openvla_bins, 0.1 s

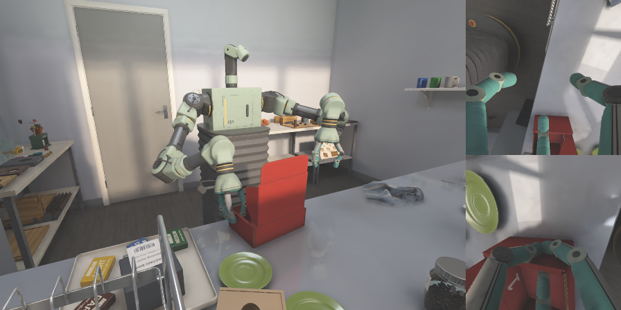R 4 210 754, 18 98 -11, 15 8 99, 4, tips 0 -9 144, 6 0 146, -13 8 146. L 376 32 964, -6 97 24, 92 15 -37, 85, tips 0 50 147, 44 -25 146, -43 -25 147. Base. Camera 1238, -2 -96 -27

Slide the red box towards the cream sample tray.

128 128 128 128 128 128 11 128 127 128 128 129 128 127 128 128 128 128 128 128 128 128 152 128 128 128 128 128 128 128 128 128 128 128 128
